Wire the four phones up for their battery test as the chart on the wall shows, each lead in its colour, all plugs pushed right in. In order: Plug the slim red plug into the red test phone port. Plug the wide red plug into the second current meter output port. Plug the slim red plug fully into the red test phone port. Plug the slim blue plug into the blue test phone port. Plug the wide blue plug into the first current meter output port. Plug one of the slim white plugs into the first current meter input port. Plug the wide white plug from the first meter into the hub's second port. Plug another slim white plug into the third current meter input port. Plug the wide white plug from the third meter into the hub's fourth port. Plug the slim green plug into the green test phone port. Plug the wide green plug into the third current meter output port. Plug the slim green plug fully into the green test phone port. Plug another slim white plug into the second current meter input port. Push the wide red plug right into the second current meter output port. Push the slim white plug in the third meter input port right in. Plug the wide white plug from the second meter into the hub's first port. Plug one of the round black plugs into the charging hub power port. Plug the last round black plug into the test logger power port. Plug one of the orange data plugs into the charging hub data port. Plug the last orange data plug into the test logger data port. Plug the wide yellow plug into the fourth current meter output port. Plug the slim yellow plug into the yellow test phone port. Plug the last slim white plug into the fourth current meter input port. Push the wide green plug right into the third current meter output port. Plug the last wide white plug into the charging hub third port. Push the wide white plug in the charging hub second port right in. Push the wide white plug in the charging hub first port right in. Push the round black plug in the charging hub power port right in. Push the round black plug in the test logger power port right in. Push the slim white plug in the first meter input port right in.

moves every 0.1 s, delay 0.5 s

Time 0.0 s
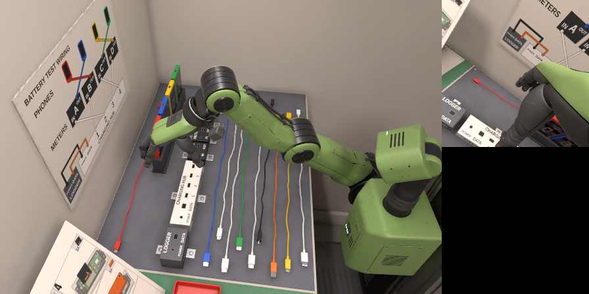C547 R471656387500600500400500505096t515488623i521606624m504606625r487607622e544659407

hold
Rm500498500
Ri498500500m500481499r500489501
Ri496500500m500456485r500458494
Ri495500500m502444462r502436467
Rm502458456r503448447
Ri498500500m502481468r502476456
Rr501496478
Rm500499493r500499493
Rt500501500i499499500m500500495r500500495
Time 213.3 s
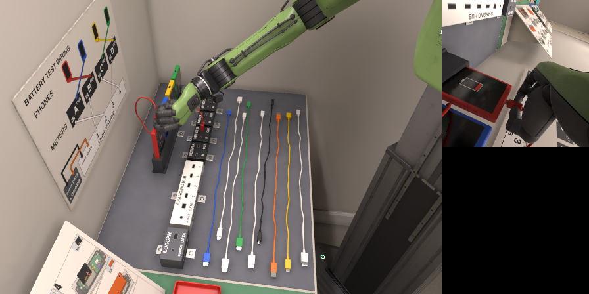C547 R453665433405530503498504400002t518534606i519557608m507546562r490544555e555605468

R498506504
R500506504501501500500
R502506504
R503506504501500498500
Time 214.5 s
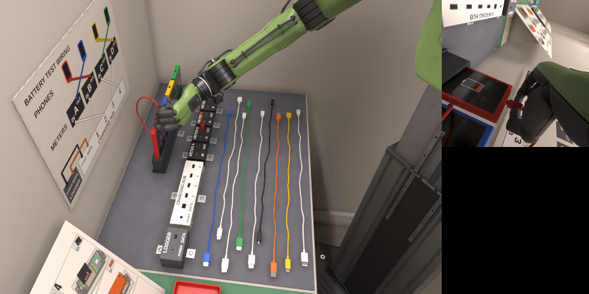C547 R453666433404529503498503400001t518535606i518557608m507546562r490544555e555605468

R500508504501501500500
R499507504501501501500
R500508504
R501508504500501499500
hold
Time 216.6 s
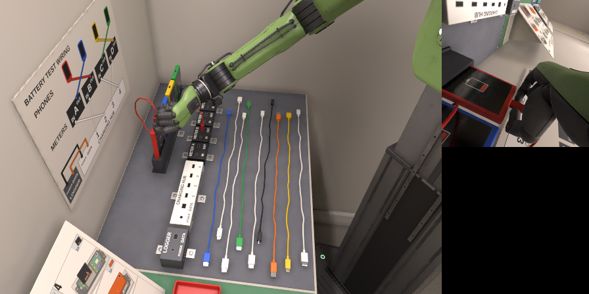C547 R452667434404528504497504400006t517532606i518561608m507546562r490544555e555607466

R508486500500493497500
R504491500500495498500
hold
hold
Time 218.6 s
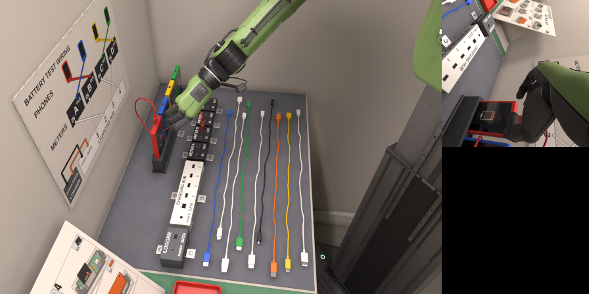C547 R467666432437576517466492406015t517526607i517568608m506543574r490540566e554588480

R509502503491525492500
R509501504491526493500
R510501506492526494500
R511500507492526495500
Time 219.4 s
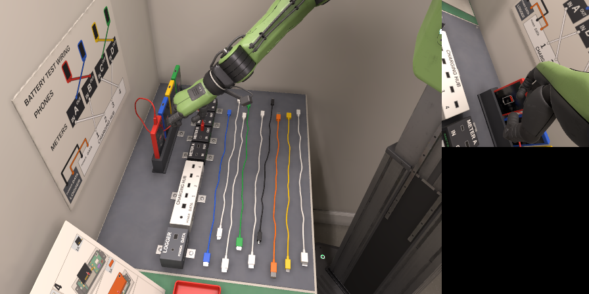C547 R475669434478594525410490458015t517526607i517568608m506543574r490540566e557594477

R514499526498527500500
R512499525500521501500
R508499520501514501500
R504499511501507501500
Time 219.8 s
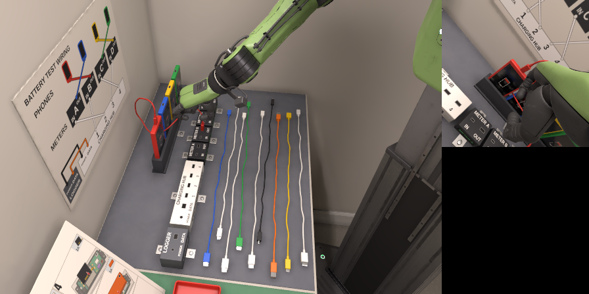C547 R481670438493598520400493497015t517526607i517568608m506543574r490540566e558595477

R501500503
hold
hold
R500500500
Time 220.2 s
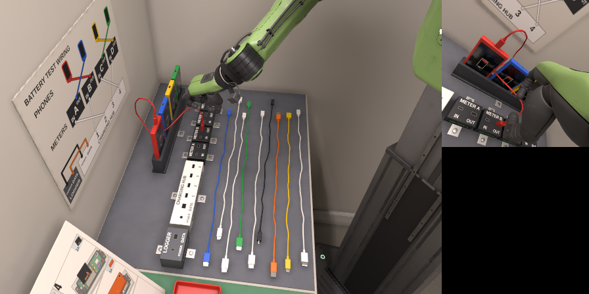C547 R486669448500598519405494531015t517526607i517568608m506543574r490540566e558591479

R500500500500500500500 B500500499
B500500489
B500500471
R501500501 B500500455
R502500502 B500500448
B500500452
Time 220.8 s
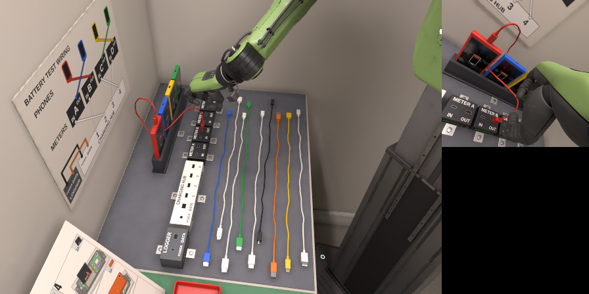C547 R487669450500598519406493535015t517526607i517568608m506543574r490540566e558590480

B500500466
B500500485
R498499497
hold
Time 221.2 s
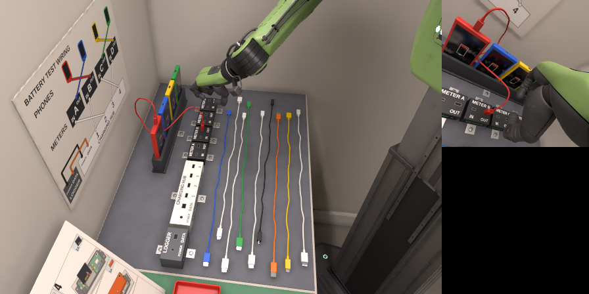C547 R492669459502598519409493542015t517526607i517568608m506543574r490540566e565590483

hold
hold
R501500501500501500500
R502503504499506501500
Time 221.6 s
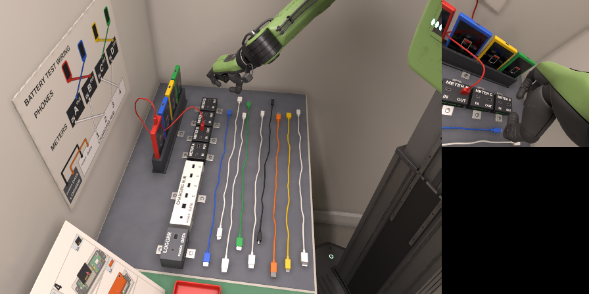C547 R502669471503598518414493551015t517526607i517568608m506543574r490540566e576590488

R502507509499512502500
R504511514498520503500
R506514518498525504500
R506515519498528505500
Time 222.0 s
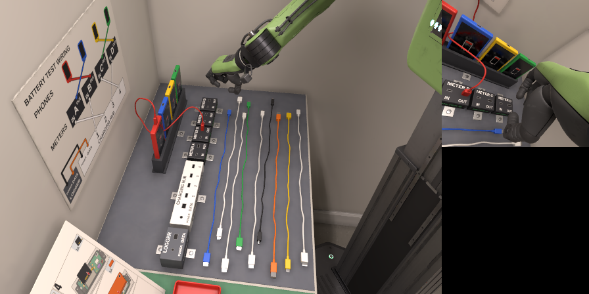C547 R501669470503598519414493550015t517526607i517568608m506543574r490540566e576590487

R505515517498528506500
R505514515498528507500
R505513513499528507500
R504512512499528507500
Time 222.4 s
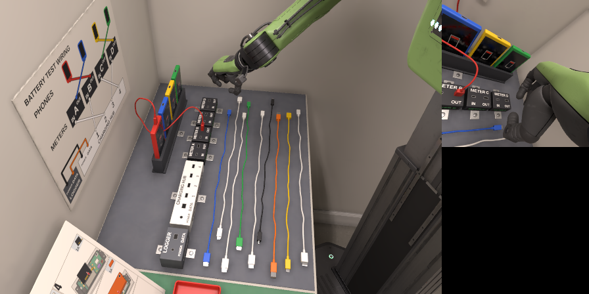C547 R502672474504599516424492565015t517526607i517568608m506543574r490540566e577594485

R504512510500528508500
R503512509500527508500
R503512507500527508500
R502511505501527508500
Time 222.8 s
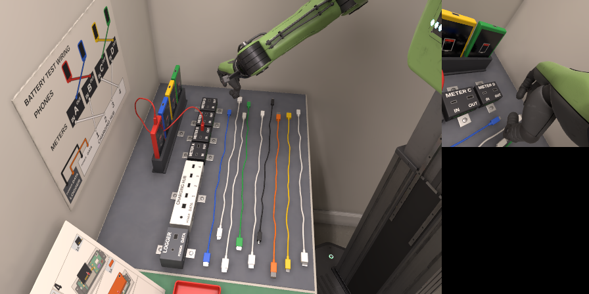C547 R505679481501599511458491590015t517526607i517568608m506543574r490540566e577602479

R502511503502528508500
R502511501502528509500
R501511500503527509500
R501512498503527508500
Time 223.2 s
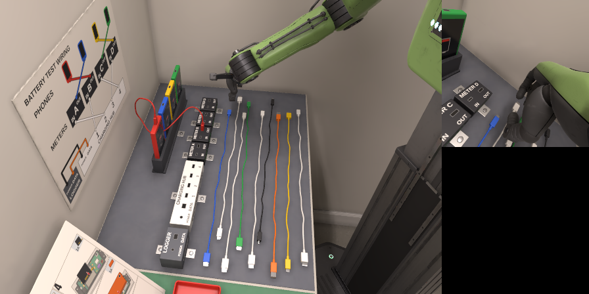C547 R506685485494599511499489599015t517526607i517568608m506543574r490540566e575609472

R500513496503527509500
R499516494504527509500
R499519493503525508500
R500519494502518506500
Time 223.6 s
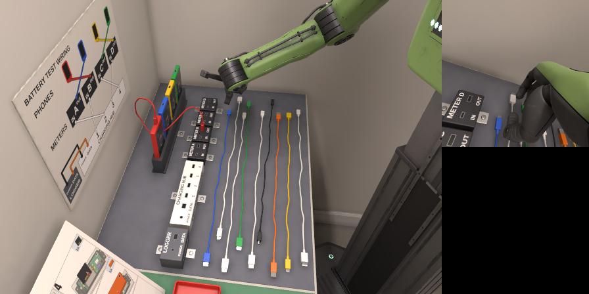C547 R506690487487598516540490591015t517526607i517568608m506543574r490540566e569615465

R500517495500510504500
R500510497499504502500
hold
R500500500500500500500
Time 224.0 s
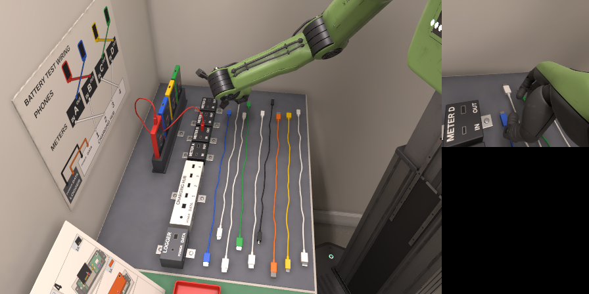C547 R506696486483595527574494567015t517526607i517568608m506543574r490540566e561619456

hold
R500500500
R500502502
R499503503500501500500
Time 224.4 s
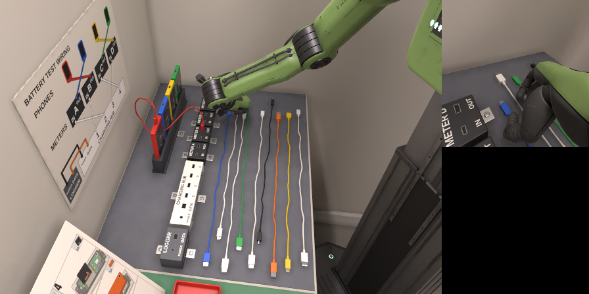C547 R506703484482593531585498552015t517526607i517568608m506543574r490540566e555621450

R498504504
R499504504500501500500
R499504504500501500500
R498504504
R499504504499501499500
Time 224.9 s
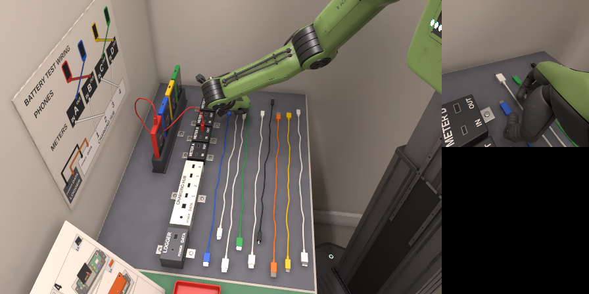C547 R506703484483593531585498552015t517526607i517568608m506543574r490540566e554621450

R499504502
R500505500499501500500
R500505499
R500505499499501500500
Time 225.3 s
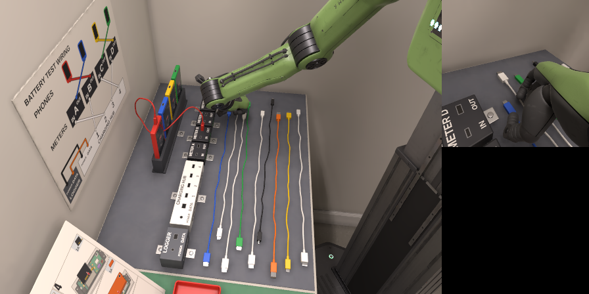C547 R506705486483593531586499551015t517526607i517568608m506543574r490540566e552621449

R500506500
R500506500499500500500
R500505500499500500500
R500503499
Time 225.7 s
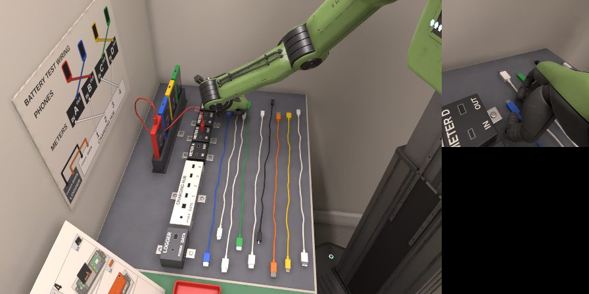C547 R505707487484594530587499550015t517526607i517568608m506543574r490540566e549620447

R500500500
Ri499499500
Rt499499500
hold
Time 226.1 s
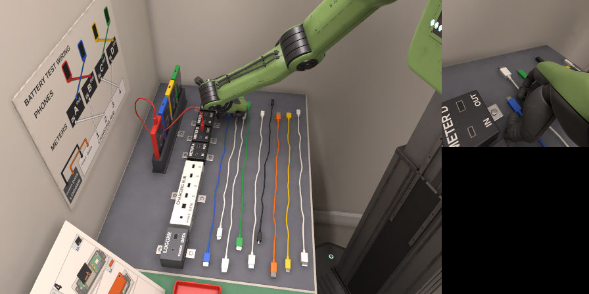C547 R505709487484594529587500549015t517526607i517568608m506543574r490540566e546620446

hold
hold
Ri500498500
R501500500t500504500i500495500
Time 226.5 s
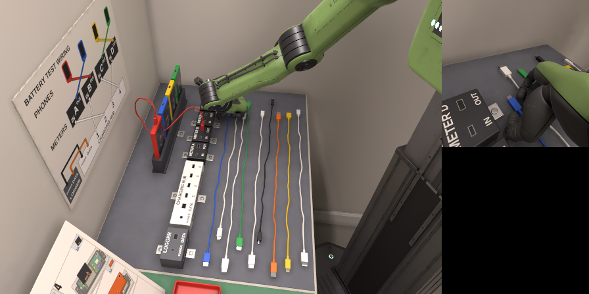C547 R505709487484594529587500549014t517526606i517569608m506543574r490540566e545620446

hold
Ri500495500
Rt500503500i501495500
Ri501495500
Rt500502500i501494499
Rt500503500i500494499
Rt500503500i500500499
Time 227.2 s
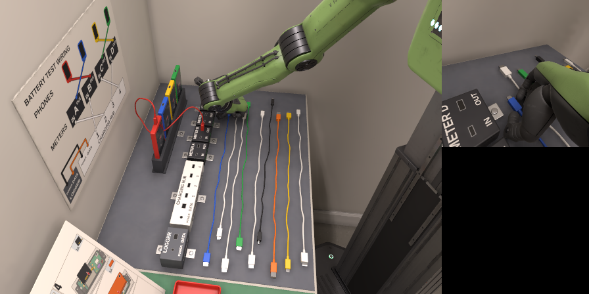C547 R505709487484594529587500549011t517528606i517565608m506543574r490540566e546620446

Rt500502499i500497499
Rt501509496i502490495m500500498r500500498
Rt502515492i503484491m500500497r500500497
Rt502516492i503484491m500500497
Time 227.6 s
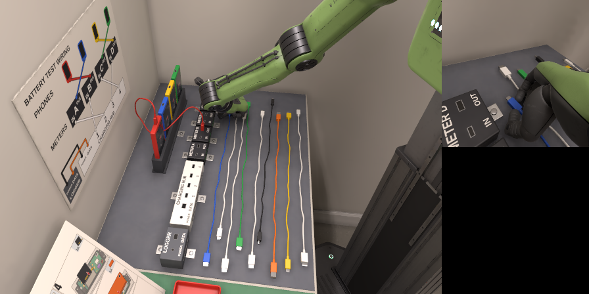C547 R505709487484594529587499549006t517531606i518561608m506543574r490540566e546620446

Rt502512495i502488494m500500497r500500497
R500500500t501507497i500492496m500500497r500500497
Rt501508496i501491495m500500497
Rt501510495i501489494m501500497r500500497
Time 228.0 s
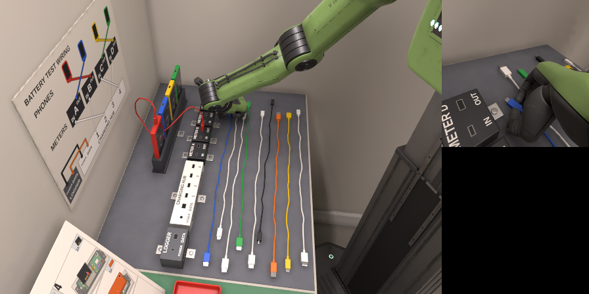C547 R505709487484594529587500549002t517533606i518558607m506543574r490540566e546620446

R501499500t502513493i503487492m501500497
R503493501501500497500t502515492i503485491m500500497r500501497
R507486503502499493500t502514492i503485491m500500497
R514486507500491491500t501510495i502490494m500500497r500501498
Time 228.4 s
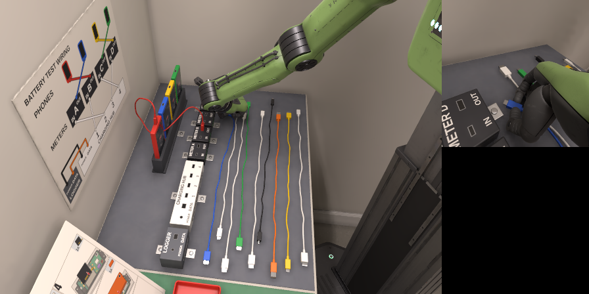C547 R505709487484594529587500549001t517534606i519557608m506543570r490540561e545620446

R521490510498481491500t501509496i502490495m500501498r500501498
R521491511496475492500t501510495i502490494
R515491510495474493500m500502499r500501499
R508489509496474493500
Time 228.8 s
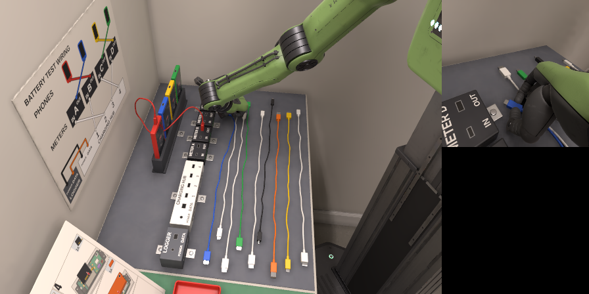C547 R506708487486595529587498549001t517534606i518557608m507543566r490541558e546620446

R502487507496474492500t501509496i501491495
R498483505497473492500
R495480503498473492500
R493478502499474492500
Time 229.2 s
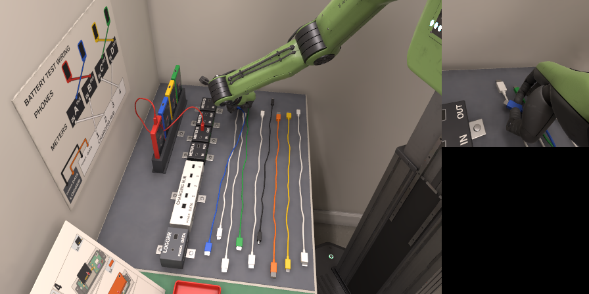C547 R513704490492596525572489568001t517534606i518557609m507544563r490542556e559620454

R490477501500474491500
R486474500501474491500
R484472499502475491500
R482471498503475490500
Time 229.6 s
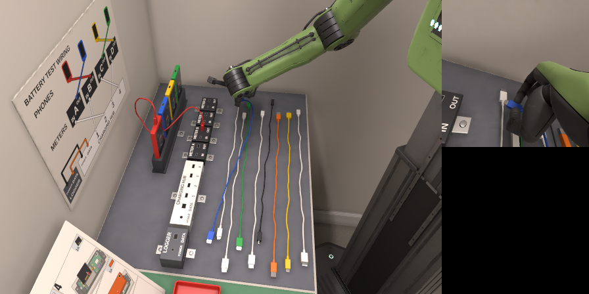C547 R515698493495598517539487591002t517534606i518557609m507545562r490543555e571616464

R481470498505475490500
R480468497506475490500
R479467496507476490500
R483474497506482493500
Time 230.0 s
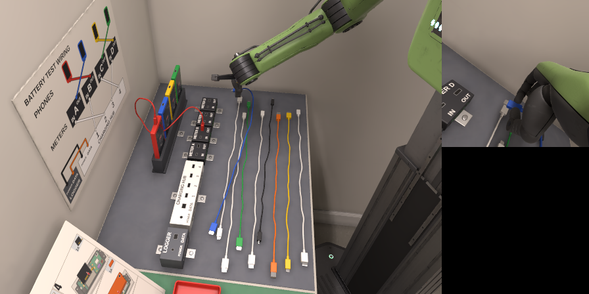C547 R511687494502599516499484599002t517534606i518557609m507545562r490543555e575608473

R488482498504488495500
R494491499
hold
R500500500500500500500
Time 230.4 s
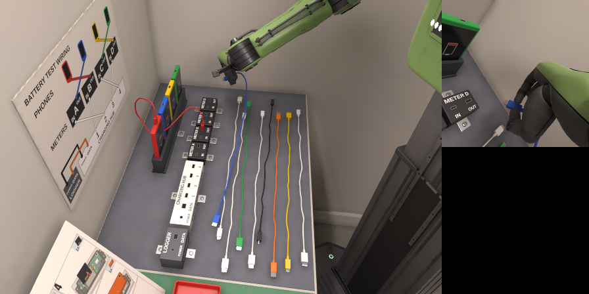C547 R503674493509597524461481590002t517534606i518557609m507545562r490543555e573600481

hold
hold
B499500501
B494500509
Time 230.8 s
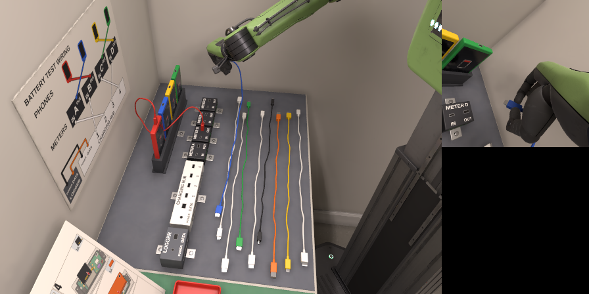C547 R498666493511594533442479579002t517534606i518557609m507545562r490543555e570595484

R501499500 B483500523
R501499500 B470499540
R503498500 B460498554
R503498500 B453497564
B448497568
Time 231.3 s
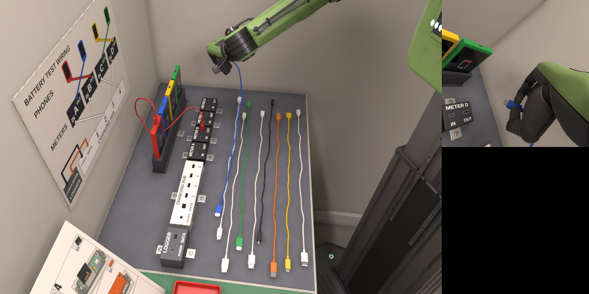C547 R498666493511594533442479579002t517534606i518557609m507545562r490543555e570595484

R499500499 B447497569
B450497567
B456497560
B464498547
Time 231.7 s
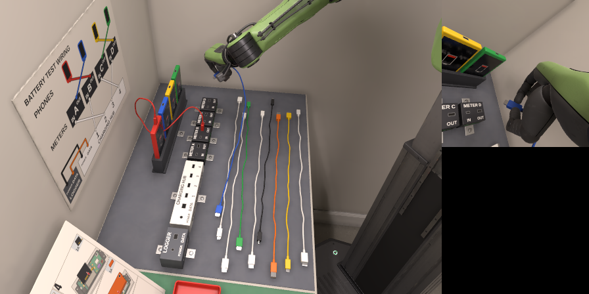C547 R497666483507594534432479571002t517534606i518557609m507545562r490543555e569595484

R499501500 B475499532
B487499515
R499501500
hold
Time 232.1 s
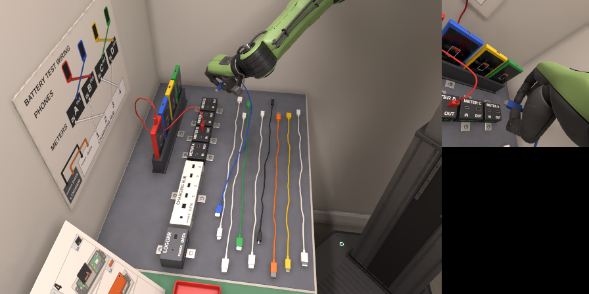C547 R498666467500594535419479556002t517534606i518557609m507545562r490543555e569595483

hold
R500500500
hold
hold
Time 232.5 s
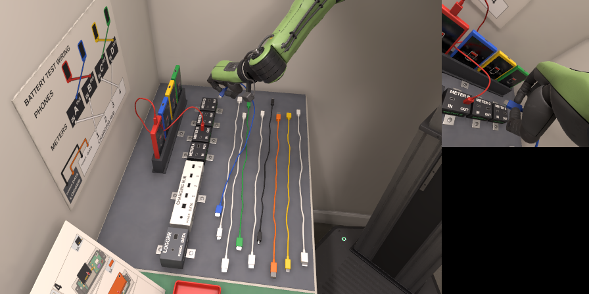C547 R500666462497594534415479549002t517534606i518557609m507545562r490543555e569595482

hold
R495500488498495499500
R489501476497488498500
R483500468497481497500
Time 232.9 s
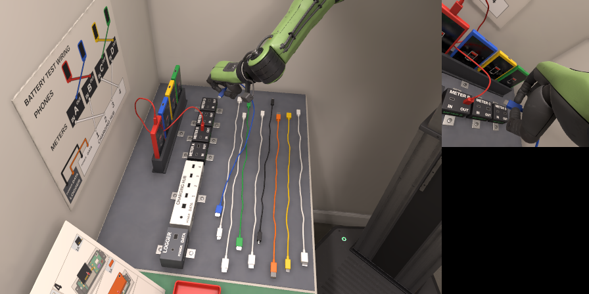C547 R499666462497594535415479549002t517534606i518557609m507545562r490543555e569594483

R478500466499475496500
R476500471501472497500t501510495i502490494
R477500478503471499500t502512494i503488493
R478499485505471500500t502513493i503486492
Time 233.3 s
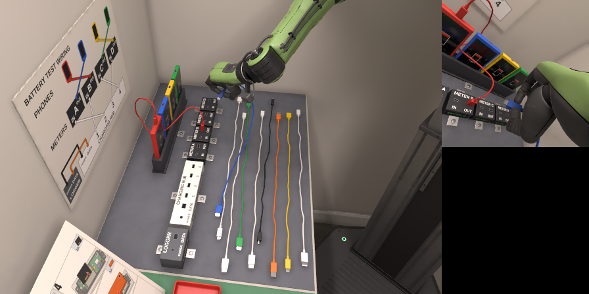C547 R498666459496594533413481545002t517534606i518557609m507545562r490543555e569595482

R478498489507472501500t502515492i501485490
R479497493509472502500t503517491i498484489
R480497496509473503500t504518489i502482487
R481497499510473504500
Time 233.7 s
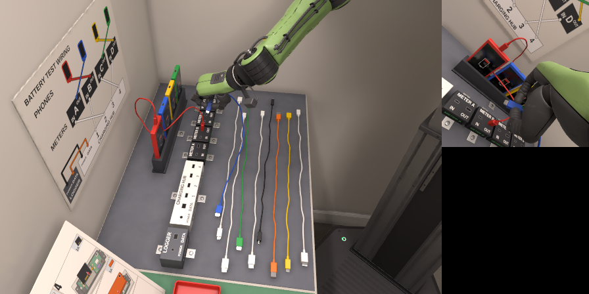C547 R488666446489595530402486510002t517534606i518557609m507545562r490543555e567598479

R482496501511474505500
R483496502511474506500
R483495504511475507500
R484495505512475508500
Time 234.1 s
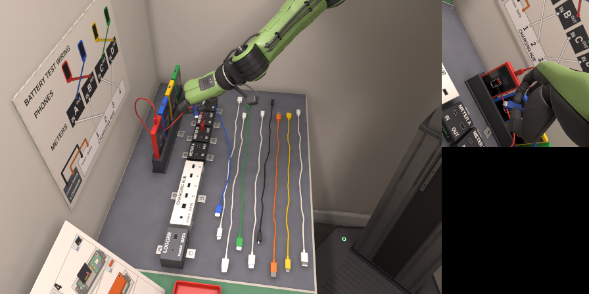C547 R479665441474591534406485468001t516535606i520557609m507545562r490543555e565596479

R485494506512476508500
R486493508512476509500
R487492510513476510500
R488491511513477512500
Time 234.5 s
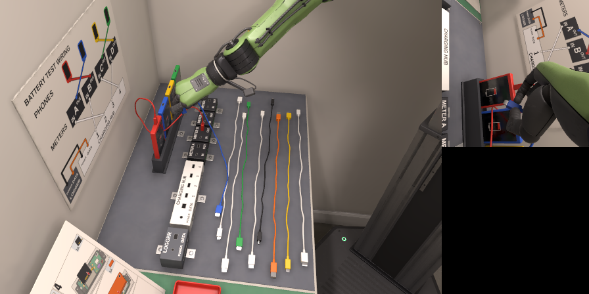C547 R470664442454582534427488433002t517534607i519557609m507545562r490543555e563593480

R488490513512477513500t503517490i503483489r500501500
R488490515511479515500t502513493i502487492
R488490517510482516500t502509495i502491494m500500499
R490497512506490512500i500491494
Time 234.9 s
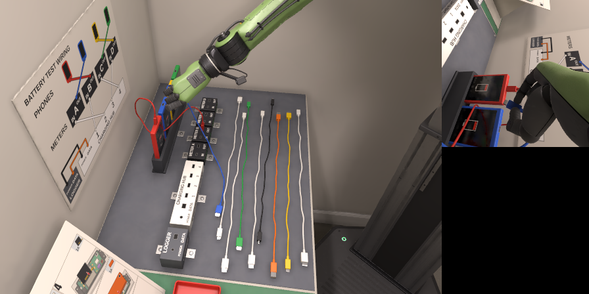C547 R463661445433569528457495410002t517534607i519557609m507545562r490543555e561589481

R493504506501499507500
R496505501499502503500t501509496i500490494m500500501
hold
hold
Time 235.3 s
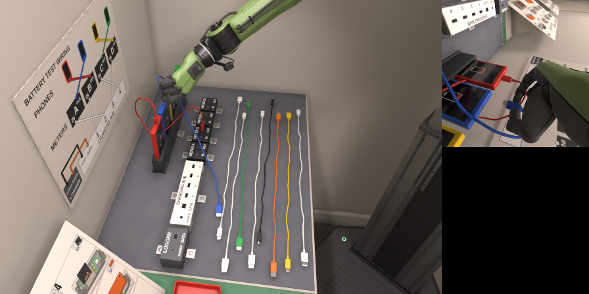C547 R457656451414550513489507401001t517534606i522556609m507545562r490543555e559588481

hold
hold
hold
R500499500
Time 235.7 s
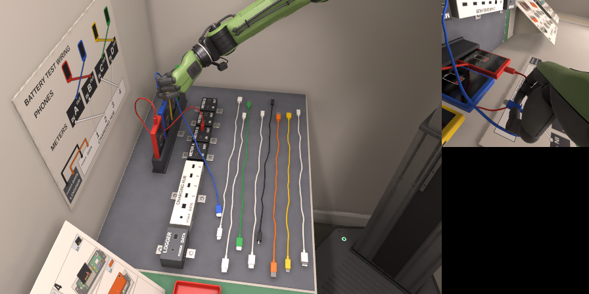C547 R454656453410541511492508401002t518534607i518557609m507545562r490544555e559592478

hold
hold
hold
hold
hold
